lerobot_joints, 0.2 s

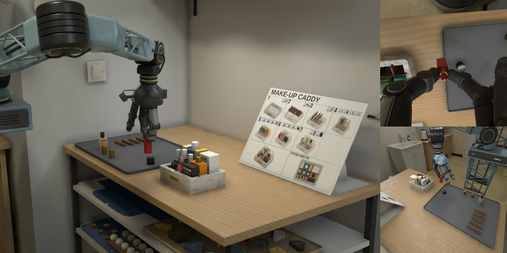R joints 80 74 86 125 -76 74 -45, 543 -164 135, 0 8 -100, 4 100 8, 9, tips 0 -18 176, 30 102 174, 0 15 178, -30 101 175. Torso joints 532. Camera -157 -1680 544, 48 85 -22, 87 -50 -1
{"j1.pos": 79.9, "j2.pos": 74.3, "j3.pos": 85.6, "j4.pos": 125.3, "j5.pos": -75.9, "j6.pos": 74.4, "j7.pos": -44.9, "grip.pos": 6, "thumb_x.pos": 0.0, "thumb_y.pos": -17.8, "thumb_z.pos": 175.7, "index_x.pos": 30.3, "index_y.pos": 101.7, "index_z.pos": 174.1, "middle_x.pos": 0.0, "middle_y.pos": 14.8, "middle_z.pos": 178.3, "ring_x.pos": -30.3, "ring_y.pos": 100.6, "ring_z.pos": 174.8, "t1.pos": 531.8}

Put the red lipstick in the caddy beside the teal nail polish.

{"j1.pos": 82.6, "j2.pos": 74.4, "j3.pos": 85.9, "j4.pos": 120.2, "j5.pos": -74.7, "j6.pos": 76.6, "j7.pos": -51.1, "grip.pos": 0, "thumb_x.pos": 0.0, "thumb_y.pos": -9.3, "thumb_z.pos": 171.9, "index_x.pos": 30.3, "index_y.pos": 107.6, "index_z.pos": 169.8, "middle_x.pos": 0.0, "middle_y.pos": 1.0, "middle_z.pos": 172.4, "ring_x.pos": -30.3, "ring_y.pos": 107.2, "ring_z.pos": 170.2, "t1.pos": 531.5}
